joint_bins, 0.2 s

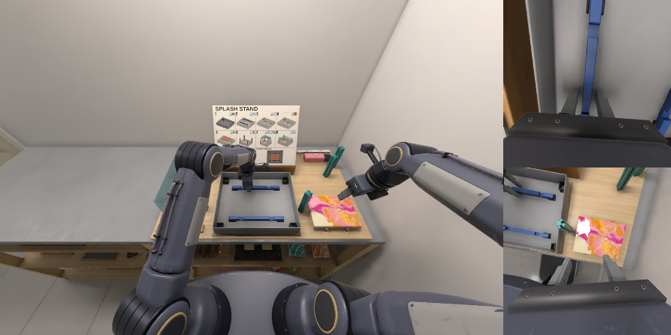R joints 10 -7 -4 114 -15 56 -25, 368 -331 261, 25 7 -97, 26 -96 0, 60. L joints -25 66 -14 69 -5 52 -68, 568 13 30, 0 -4 -100, -100 0 0, 32. Torso joints 578. Base. Head 0 47. Camera 53 -1 731, 68 0 -73, 0 -100 0

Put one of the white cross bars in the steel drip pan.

128 128 128 128 128 128 128 140 126 114 128 134 128 135 130 74 128 128 128 128 128 128
